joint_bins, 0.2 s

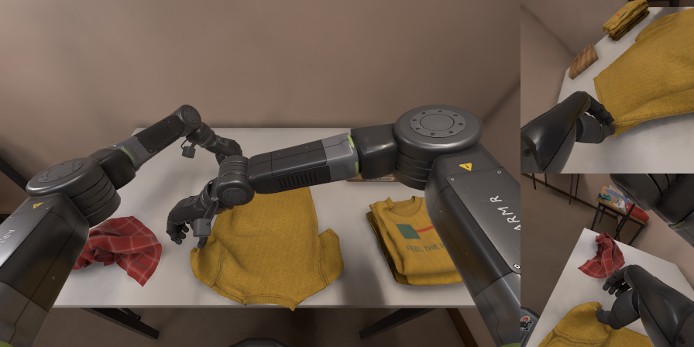R joints 97 7 -108 97 90 -32 19, 358 165 867, -19 8 -98, 27 96 3, 37, tips 15 21 124, 21 73 126, 4 72 126, -12 73 121, -28 75 109. L joints 80 17 -82 40 116 -67 -73, 622 93 827, 0 -4 -100, -9 100 -4, 0, tips 15 -39 125, 21 -54 126, 6 -52 127, -13 -47 122, -28 -49 109. Torso joints 259. Base. Head 0 42. Camera 112 1 1349, 69 0 -72, 0 -100 0

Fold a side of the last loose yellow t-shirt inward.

131 116 123 123 124 117 127 97 128 128 128 128 128 128 128 128 128 128 128 128 128 128 128 128 128 128 128 128 128 128 0 128 128 128 128 128 128 128 128 128 128 128 128 128 128 128 128 128 128 128 128 128
